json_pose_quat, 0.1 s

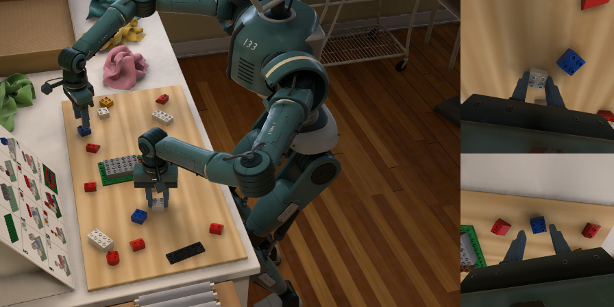R 584 -117 868, 0 0 -100, 33 -94 0, 46. L 422 250 834, 0 1 -100, 97 -26 -1, 31. Base. Camera 584 1429 2035, -22 -72 -66, -96 27 3
{"right": {"position": [0.584, -0.117, 0.868], "rotation": [0.001, 0.986, 0.167, -0.002], "gripper": 0.046}, "left": {"position": [0.422, 0.250, 0.834], "rotation": [0.004, -0.793, -0.609, 0.000], "gripper": 0.031}, "base": [0.000, 0.000, 0.000]}

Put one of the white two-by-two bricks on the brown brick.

{"left": {"position": [0.422, 0.246, 0.854], "rotation": [0.003, -0.792, -0.611, 0.000], "gripper": 0.018}}
